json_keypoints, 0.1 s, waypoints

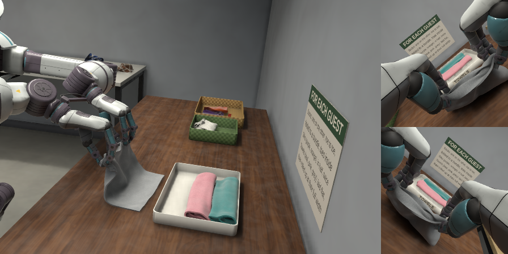R 801 -295 937, 34 -1 -94, 93 14 33, 3, tips 21 43 155, 30 67 155, 5 65 156. L 811 -142 937, 34 -2 -94, -92 20 -34, 6, tips 22 -40 154, 29 -67 155, 6 -65 155. Base. Camera 1151 -1237 1402, -10 94 -33, 99 14 9
{"right": {"points": [760.7, -293.1, 1050.0, 790.8, -296.3, 933.3, 812.1, -293.1, 941.0], "thumb": [20.9, 42.8, 154.6], "index": [29.7, 67.0, 155.4], "middle": [4.9, 65.2, 155.7]}, "left": {"points": [769.6, -140.5, 1049.7, 798.8, -139.9, 932.6, 822.6, -145.1, 941.4], "thumb": [21.6, -39.6, 153.5], "index": [29.2, -67.0, 155.5], "middle": [5.7, -64.8, 154.9]}, "base": [0.0, 0.0, 0.000]}

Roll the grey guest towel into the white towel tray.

{"right": {"points": [730.0, -287.5, 1020.2, 761.0, -290.3, 903.8, 779.7, -287.5, 910.5], "thumb": [22.8, 62.0, 148.6], "index": [29.1, 55.4, 151.1], "middle": [5.9, 57.4, 151.8]}, "left": {"points": [740.3, -144.9, 1019.9, 771.7, -144.6, 903.6, 790.3, -148.7, 910.4], "thumb": [22.7, -56.0, 149.0], "index": [29.1, -54.3, 150.6], "middle": [5.7, -60.3, 152.3]}, "base": [-0.1, 0.4, 0.000]}
